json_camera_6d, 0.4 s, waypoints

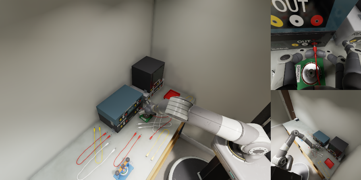R 67 176 1261, -49 13 86, 72 -49 49, 4, tips 0 -17 158, 30 94 176, 0 11 161, -30 94 176. Base. Camera 1017, -1 -75 -67
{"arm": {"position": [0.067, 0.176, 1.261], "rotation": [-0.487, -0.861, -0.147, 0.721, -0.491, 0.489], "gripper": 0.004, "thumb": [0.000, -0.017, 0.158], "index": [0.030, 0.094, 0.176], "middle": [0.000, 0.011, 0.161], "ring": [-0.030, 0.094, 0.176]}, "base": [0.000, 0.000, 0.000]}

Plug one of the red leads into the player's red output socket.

{"arm": {"position": [0.060, 0.172, 1.265], "rotation": [-0.484, -0.862, -0.147, 0.724, -0.489, 0.487], "gripper": 0.000, "thumb": [0.000, 0.006, 0.143], "index": [0.030, 0.095, 0.177], "middle": [0.000, -0.024, 0.132], "ring": [-0.030, 0.093, 0.176]}, "base": [0.000, 0.000, -0.001]}
